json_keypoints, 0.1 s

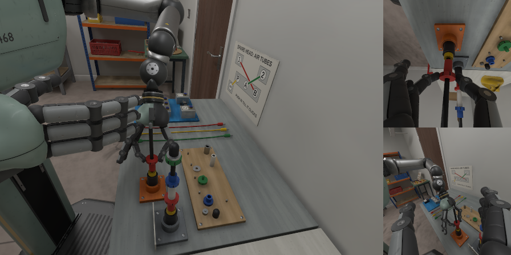R 368 -189 372, 30 95 -7, 94 -30 -12, 126, tips 0 -75 145, 23 74 147, 0 74 147, -23 74 147. L 418 -50 137, 10 -55 -83, 98 21 -2, 27, tips 0 24 144, 23 -79 145, 0 -21 146, -23 -79 145. Base. Camera 531 -424 503, -3 83 -56, 99 9 9
{"right": {"points": [332.8, -303.5, 380.7, 299.5, -167.0, 381.1, 437.5, -211.5, 363.4], "thumb": [0.0, -75.3, 145.1], "index": [23.0, 73.6, 146.7], "middle": [0.0, 73.6, 146.7], "ring": [-23.0, 73.6, 146.7]}, "left": {"points": [405.8, 16.0, 236.5, 440.9, -44.8, 136.4, 394.9, -54.6, 137.3], "thumb": [0.0, 24.0, 144.3], "index": [23.0, -78.6, 145.0], "middle": [0.0, -20.7, 145.8], "ring": [-23.0, -78.6, 145.0]}, "base": [0.0, 0.0, 0.000]}

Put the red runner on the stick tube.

{"right": {"points": [332.7, -303.6, 380.8, 299.4, -167.1, 381.0, 437.4, -211.6, 363.4]}, "left": {"points": [405.6, 16.2, 229.7, 433.9, -46.1, 129.8, 401.8, -53.0, 130.4], "thumb": [0.0, 20.0, 143.3], "index": [23.0, -78.2, 145.2], "middle": [0.0, -14.7, 144.8], "ring": [-23.0, -78.2, 145.2]}}
